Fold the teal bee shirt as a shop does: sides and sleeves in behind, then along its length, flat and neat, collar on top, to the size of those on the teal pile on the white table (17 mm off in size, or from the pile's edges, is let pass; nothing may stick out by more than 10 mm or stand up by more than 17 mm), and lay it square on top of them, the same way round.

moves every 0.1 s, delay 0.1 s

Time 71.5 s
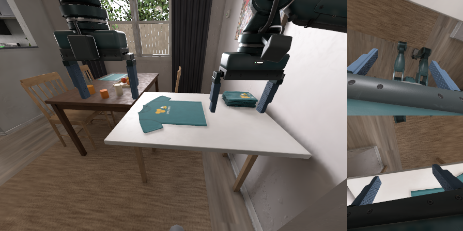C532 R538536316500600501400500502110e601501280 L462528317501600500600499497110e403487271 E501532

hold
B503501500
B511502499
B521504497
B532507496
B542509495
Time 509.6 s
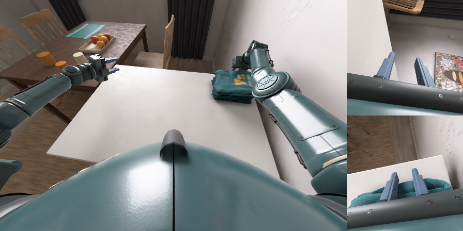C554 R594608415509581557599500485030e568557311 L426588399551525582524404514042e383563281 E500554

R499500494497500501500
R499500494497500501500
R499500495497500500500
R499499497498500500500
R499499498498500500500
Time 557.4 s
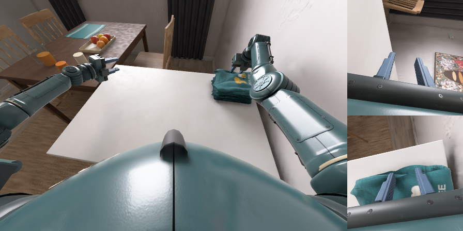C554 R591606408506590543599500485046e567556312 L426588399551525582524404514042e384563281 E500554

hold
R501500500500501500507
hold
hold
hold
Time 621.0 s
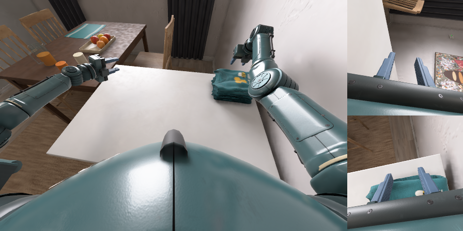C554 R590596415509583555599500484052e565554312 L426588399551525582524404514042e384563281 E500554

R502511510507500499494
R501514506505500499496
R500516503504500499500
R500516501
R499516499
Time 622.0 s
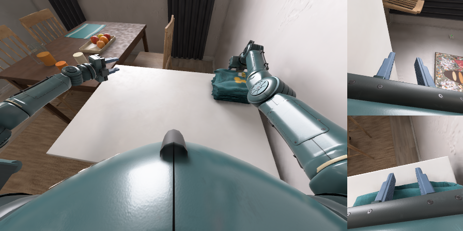C554 R591609416510579561599500484044e566560310 L426588399551525582524404514042e383563281 E500554

hold
hold
R500500499499500500500
R500500498498500500500
R500499497497500500500
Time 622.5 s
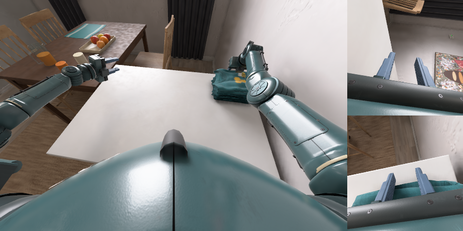C554 R590609416510579560599500484044e566560310 L426588399551525582524404514042e383563281 E500554

R500500496496500500500
R499500495496500501500
R499500495496500501500
R499499495496500501500
R500499495496500500500
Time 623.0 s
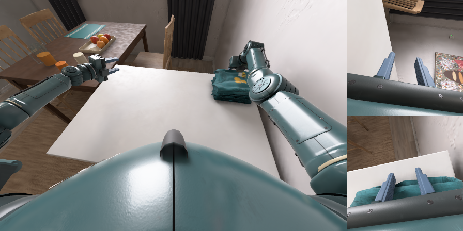C554 R590609414509583555599500484044e567558311 L426588399551525582524404514042e383563281 E500554

R500500495496500500500
R500500496497500501500
R500499497498500501500
R500499497
R499499499499500500500
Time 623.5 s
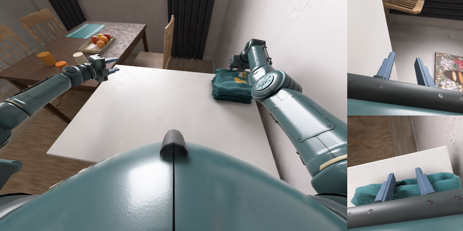C554 R590608412508586550599500484044e567556311 L426588399551525582524404514042e383563281 E500554

hold
hold
hold
R501499504502500499500
R502497508504500499500
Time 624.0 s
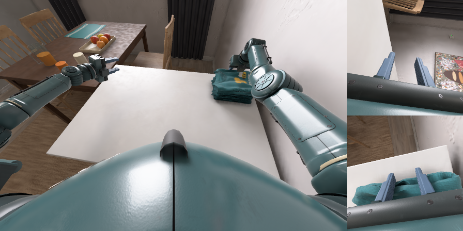C554 R590608412508586550599500484044e568555312 L426588399551525582524404514042e383563281 E500554

R502494508506500499500
R501491507506500499505
R499486504
R500480501500500500511
R500480498497500501500
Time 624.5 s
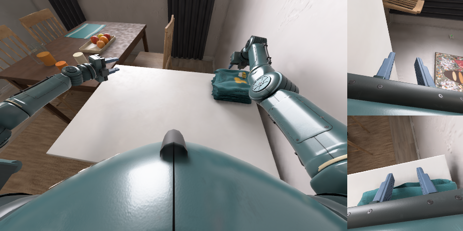C554 R590601415509582556599500484057e566556312 L426588399551525582524404514042e383563281 E500554

R500481495495500501512
R501484490493500501500
R500487485493500501506
R500492482493500501500
R500498482493500501500
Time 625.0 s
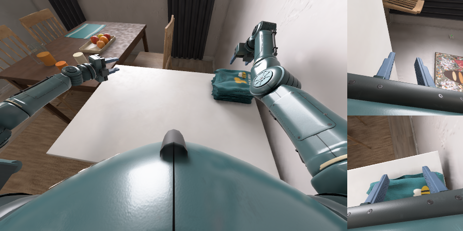C554 R591594410508588547599500484072e565553313 L426588399551525582524404514042e383563281 E500554

R500499483494500501500
R499499483494500501503
R499500486495500501500
R500500490497500501500
R500500495
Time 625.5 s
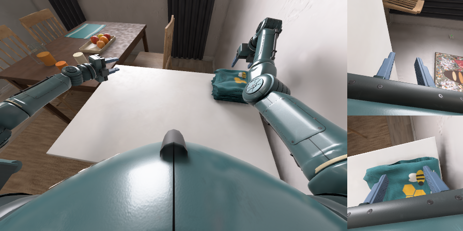C554 R591593401506592538599500484075e562559311 L426588399551525582524404514042e383563281 E500554

R500500498499500500500
hold
hold
R498500494
R496500486
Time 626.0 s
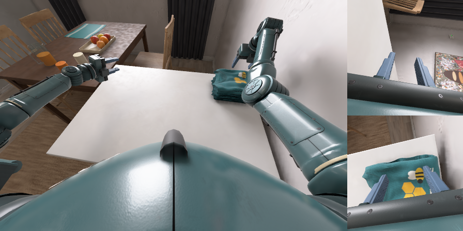C554 R590593399506593537599500484075e561560311 L426588399551525582524404514042e383563281 E500554

R493502477
R491501471
R489501466
R489501463e472525484
R489502461
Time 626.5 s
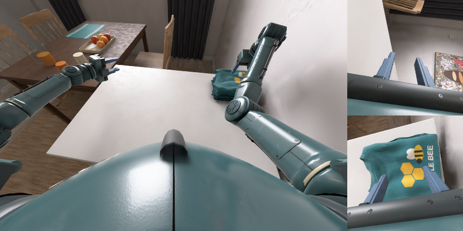C554 R586594383506593537599500484075e549576303 L426588399551525582524404514042e383563281 E500554

R489502462
R490502464
R490501467
R492501474
R495501482
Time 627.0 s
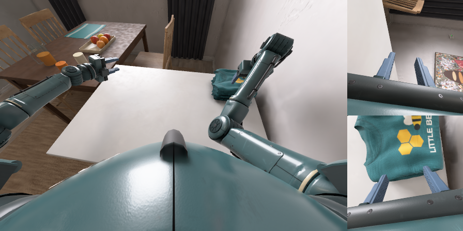C554 R581594364506593537599500484075e539585294 L426588399551525582524404514042e384563281 E500554

R498501491
hold
hold
R500501499501500500495
R500502497
R499504495501500500494
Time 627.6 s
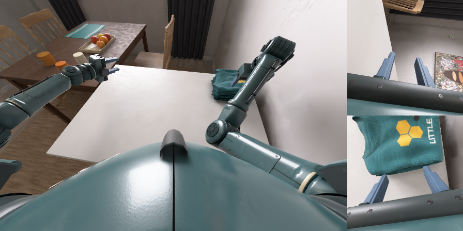C554 R580595362506593537599500484073e538586293 L426588399551525582524404514042e383563281 E500554

R499505494501500500494
R499506494501499500494
R499507495501499500494
R500508496501500500494
R500508497502501499494
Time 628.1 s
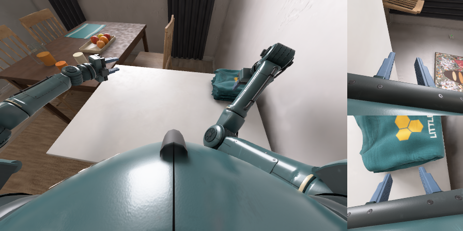C554 R579598359506592539599500485055e536590289 L426588399551525582524404514042e383563281 E500554

R500509499502500499494
R499510499501500500494
R500509500501500500494
R500509500501500500494
R500508500500500500494
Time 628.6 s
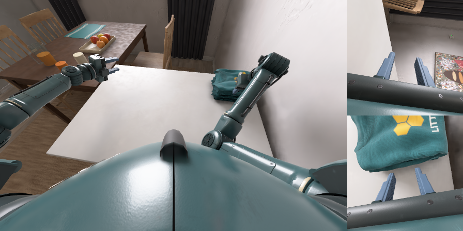C554 R579603358507591542599500484043e534592286 L426588399551525582524404514042e383563281 E500554

R500508501
R500506501
R500504501
hold
R500501500
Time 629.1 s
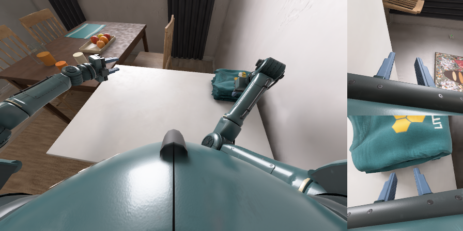C554 R579606359507591542599500484037e534593285 L426588399551525582524404514042e383563281 E500554

hold
hold
R501500501
R501500502
R501500503
R501500504
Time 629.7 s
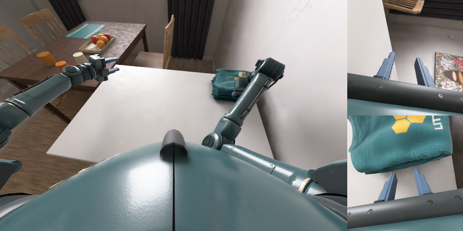C554 R580606359507591541599500484037e534593285 L426588399551525582524404514042e383563281 E500554

R501500505
R500500506
R500500506
R501499506
R501500505
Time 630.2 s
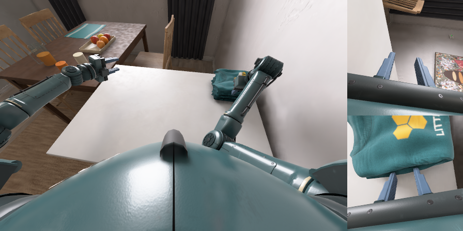C554 R580606362507591541599500484037e535591287 L426588399551525582524404514042e383563281 E500554

R501500505
R501500505500500500497e506500502
R501500506
R501501506
R500500506499500500500
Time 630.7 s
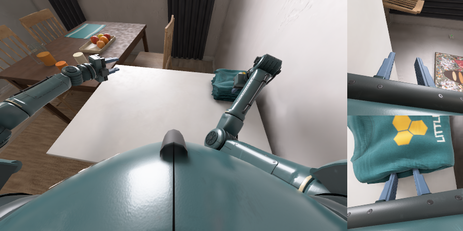C554 R581606365507591541599500484034e537591288 L425588399551525582524404514042e383563281 E500554

R501500505
R501501505
R501502505500500500503
R501501505
R501501504
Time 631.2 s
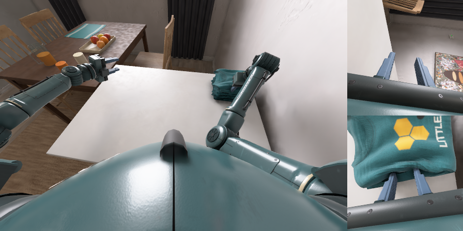C554 R581607368507591540599500484036e539589290 L426588399551525582524404514042e384563281 E500554

R501501502500500500497
R500501501
hold
hold
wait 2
R500501500500500500503
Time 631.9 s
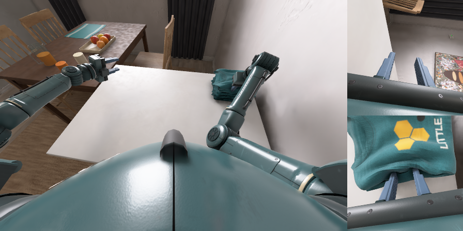C554 R581607369507591540599500484034e539589290 L426588399551525582524404514042e384563281 E500554

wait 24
R500500501
R500501501
R501501501
hold
hold
hold
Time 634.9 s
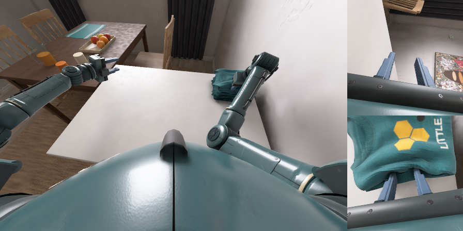C554 R581607369507591540599500484036e539589291 L426588399551525582524404514042e384563281 E500554

R500501500500500500505
hold
hold
hold
R500500501500500501506
hold
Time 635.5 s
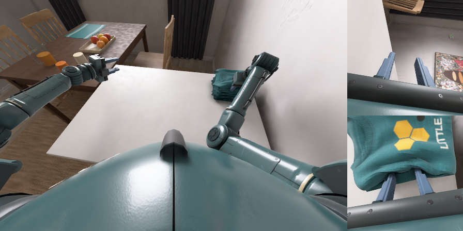C554 R581607369506591540599500484047e539589291 L426588399551525582524404514042e384563281 E500554

hold
R500501500
R500501500500500500507
hold
hold
hold
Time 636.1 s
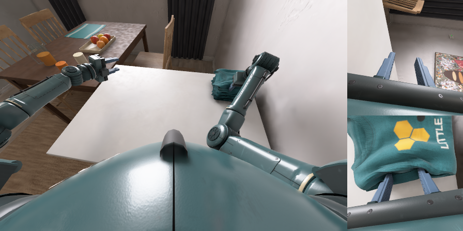C554 R581607369506591540599500484054e539589291 L426588399551525582524404514042e384563281 E500554

R500500500500500500506
hold
hold
hold
R500501500500500500507
hold
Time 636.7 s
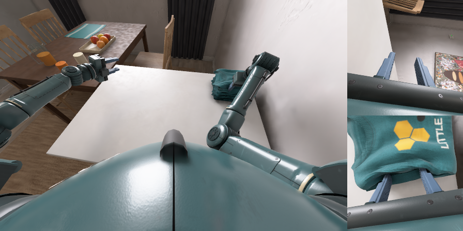C554 R581607369506591540599500484066e539589291 L426588399551525582524404514042e384563281 E500554

hold
hold
R500500501500500500506
hold
R500500500
hold
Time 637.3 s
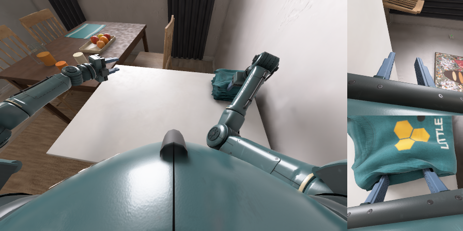C554 R581607369506591540599500484072e539589291 L426588399551525582524404514042e383563281 E500554

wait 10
R500499500
R500496500
R500494499
R500493498
R499493495
R499493492
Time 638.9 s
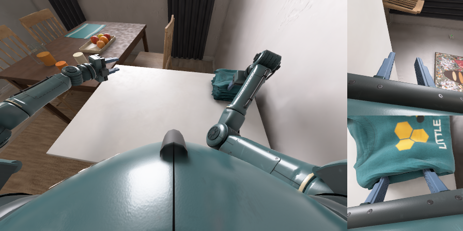C554 R581605368506591541599500484072e538589291 L426588399551525582524404514042e383563281 E500554

R498495490
R498496490500500500497
R499495493
R499494496499500500496
R499493498
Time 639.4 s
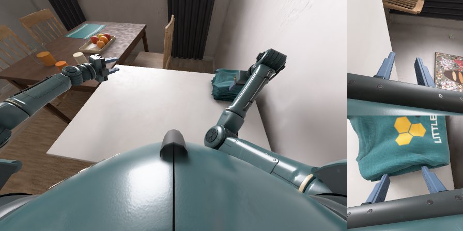C554 R580602364506591540599500484068e537589290 L426588399551525582524404514042e383563281 E500554

R500492500499500500497
R501490500499500500500
R500490500498500500497
R500490500
R500491500499500500500
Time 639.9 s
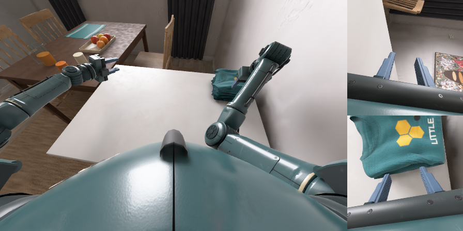C554 R580597363506592538599500484062e537587292 L426588399551525582524404514042e383563281 E500554

R500492500
R500494501499500500500
R500497500
hold
hold
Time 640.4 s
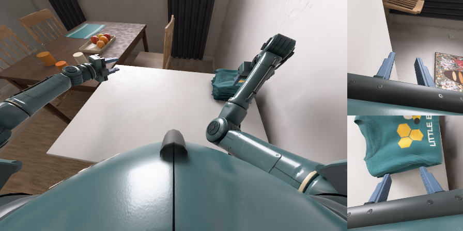C554 R580594363506593537599500484062e538585294 L426588399551525582524404514042e383563281 E500554

hold
R501500503500500500496
R501500506
R501500509500500500494
R501501511500500500494
R502501513499500500495
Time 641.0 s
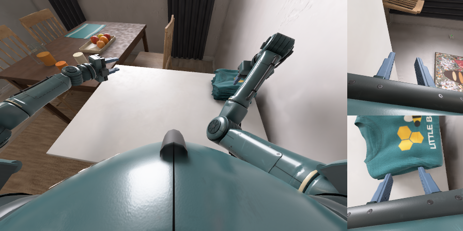C554 R581594366506593537599500484052e539583296 L426588399551525582524404514042e383563281 E500554

R502501514499500500494
R501501514
R501502513e508496505
R502503512500500500500
R502504512499500501500
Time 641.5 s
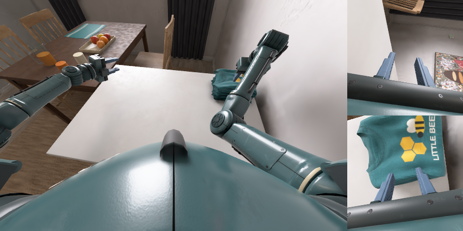C554 R581595374506593536599500484046e543580299 L426588399551525582524404514042e384563281 E500554

R502506511
R502507509499500500500
R501507507
R501505505
hold
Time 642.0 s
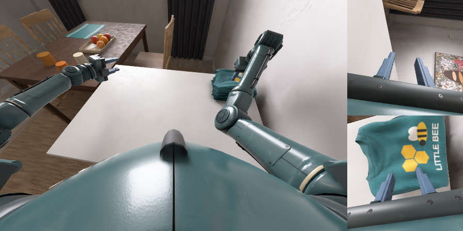C554 R582598379505594534599500484046e545578301 L426588399551525582524404514042e383563281 E500554

hold
hold
R500501500
R500502500
R500504500
R499505500
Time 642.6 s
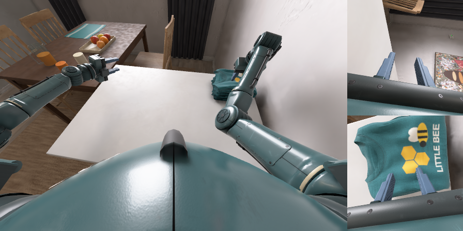C554 R582599379505594534599500484046e545579301 L426588399551525582524404514042e384563281 E500554

R499506499
R500505499
R500505499
R500505499
R500505498
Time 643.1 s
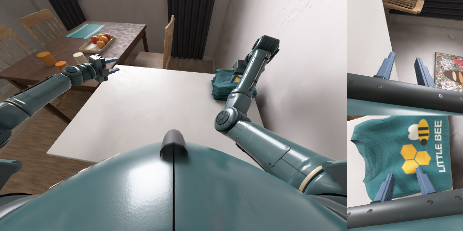C554 R582602379505594534599500484046e545580300 L426588399551525582524404514042e384563281 E500554

R500505497500500500497
R499504496
R499502496
R499501496
R499500496
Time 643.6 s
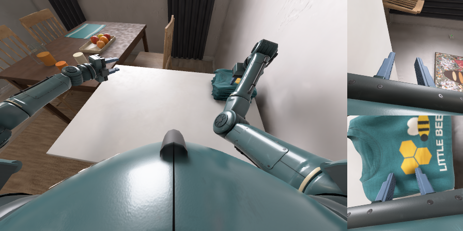C554 R582604377505594534599500484043e544582298 L426588399551525582524404514042e384563281 E500554

R499500496
R500500497
R500501498
hold
hold
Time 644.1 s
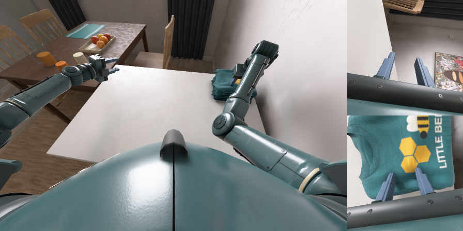C554 R582604375505594534599500484043e543583298 L426588399551525582524404514042e384563281 E500554

hold
R500498501
R500496501
R501493502
R501492502
R500490500
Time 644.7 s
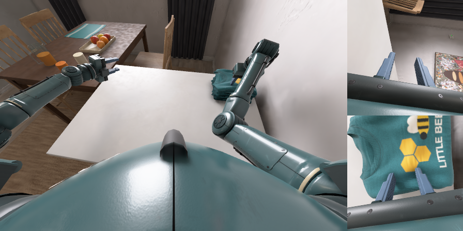C554 R582602376505594534599500484043e543581299 L426588399551525582524404514042e383563281 E500554

R500489499
R499489498501500500500
R499490496501500500494
R499492495501500500500
R499494495
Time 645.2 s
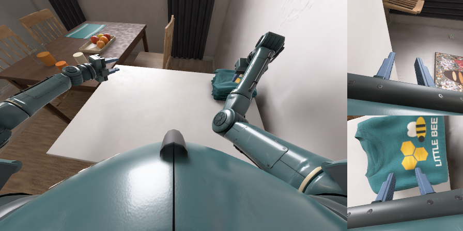C554 R582596375506593535599500484037e542580299 L426588399551525582524404514042e384563281 E500554

R498497494501500500494
R498498492
R498498491500500500494
R499498490500500500500
R499499489501500500494
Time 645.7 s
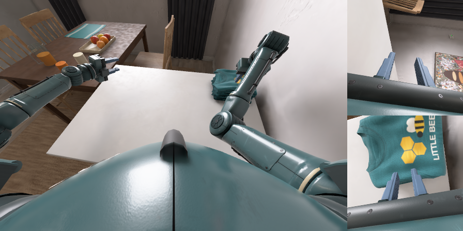C554 R581594370506593536599500484025e540582297 L426588399551525582524404514042e384563281 E500554

R498500490
R498499492500500500497
R499500494
hold
R500500499
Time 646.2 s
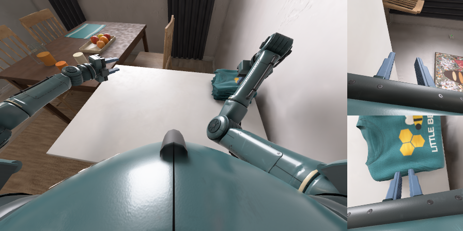C554 R580594366506593537599500484016e539584295 L426588399551525582524404514042e384563281 E500554

hold
hold
R501501501
R501502502
R502504504499500500500
R502505505
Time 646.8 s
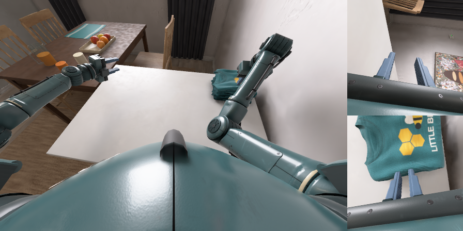C554 R580595366506593537599500484016e539584295 L426588399551525582524404514042e383563281 E500554

R501505505499500500500
R501506504499500500500
R501506504499500500500
R501507503498500500500
R501507503e505502500
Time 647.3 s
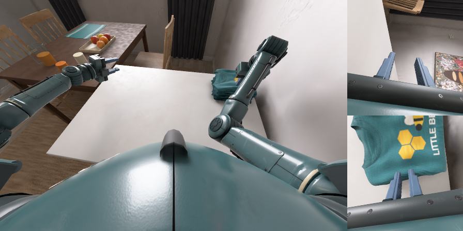C554 R581598369506594534599500484016e540583296 L426588399551525582524404514042e383563281 E500554

R501507502499500500500
R500508501
R500508501499500501500
R500508502
R500507502
